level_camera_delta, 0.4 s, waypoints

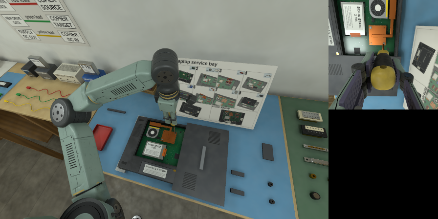R -27 498 295, 0 100 0, 26 0 97, 31. Base. Camera 1562, -10 83 55, 99 12 0

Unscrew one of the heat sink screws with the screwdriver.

R501500502500607501469
